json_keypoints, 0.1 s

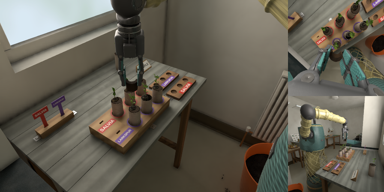R 627 39 1098, 0 1 -100, -76 -65 -1, 37. Camera 258 434 1451, 49 -61 -62, -78 -62 0
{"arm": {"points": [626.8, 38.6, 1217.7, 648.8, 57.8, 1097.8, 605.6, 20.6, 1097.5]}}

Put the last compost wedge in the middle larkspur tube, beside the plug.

{"arm": {"points": [622.6, 15.3, 1224.5, 640.1, 36.5, 1104.4, 604.6, -6.1, 1104.5]}}
